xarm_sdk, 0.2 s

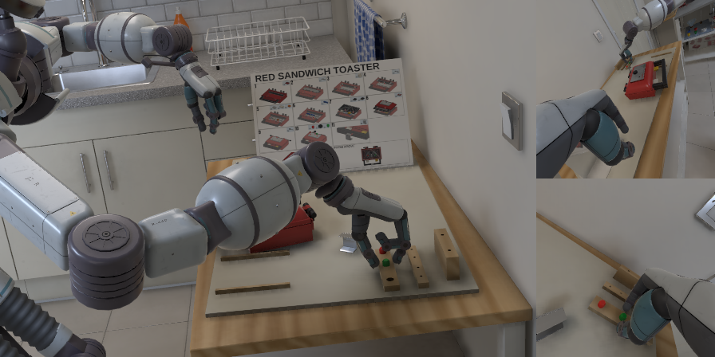R 862 -200 41, 6 0 -100, 100 0 6, 12, tips 22 35 153, 24 81 155, 8 54 93. L 471 381 180, 0 0 -100, -75 67 0, 9, tips 22 -37 153, 23 -79 155, 8 -54 93. Base. Camera 729 -1576 754, -5 93 -35, 99 2 -11
right.set_servo_cartesian([861.7, -199.7, 41.0, 176.5, 0.0, 90.0])
right.set_gripper_position(85)
right.move_thumb(21.5, 35.1, 153.1)
right.move_index(23.6, 80.6, 154.5)
right.move_middle(8.2, 54.3, 93.1)
left.set_servo_cartesian([470.8, 381.2, 180.4, 179.9, 0.1, -131.8])
left.set_gripper_position(67)
left.move_thumb(21.7, -36.7, 153.1)
left.move_index(23.2, -79.0, 154.9)
left.move_middle(8.1, -54.0, 93.2)
base.move(0.0, 0.0, 0.0)

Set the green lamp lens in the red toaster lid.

right.set_servo_cartesian([862.0, -199.2, 40.2, 176.4, 0.0, 90.0])
right.set_gripper_position(83)
right.move_thumb(21.6, 37.1, 153.1)
right.move_index(23.6, 79.7, 154.6)
right.move_middle(8.2, 54.3, 92.4)
left.set_servo_cartesian([470.8, 381.3, 180.4, 179.9, 0.1, -131.8])
left.set_gripper_position(69)
left.move_thumb(21.6, -36.5, 153.1)
left.move_index(23.0, -79.4, 154.9)
left.move_middle(8.5, -53.9, 92.6)
